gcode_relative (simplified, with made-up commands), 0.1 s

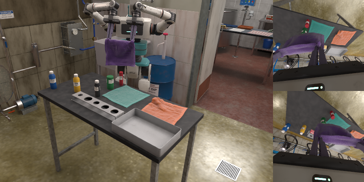R 537 -118 387, 49 -6 -87, 12 99 0, 6. L 560 67 388, 50 -7 -87, 13 99 0, 5. Base. Camera 2209 321 791, -89 -11 -45, -14 99 3

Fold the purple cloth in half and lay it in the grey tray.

T1 G91 G1 X0.3 Y0.4 Z0.0 A0.0 B0.0 C0.0 S6.9
T2 G91 G1 X0.0 Y0.0 Z0.0 A0.0 B0.0 C0.0 S4.5
M100 (base) -2.0 -0.2 3.5
